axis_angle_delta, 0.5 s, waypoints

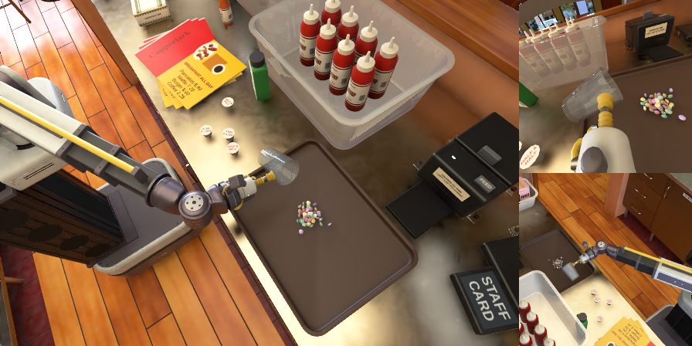R 560 -589 100, 98 -5 -20, -5 -100 1, 0. Camera 432 -861 735, 15 42 -90, 84 -53 -11

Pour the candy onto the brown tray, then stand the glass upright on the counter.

position: 0.3 8.2 1.9; rotation: -0.98 -0.18 0.07 37.9
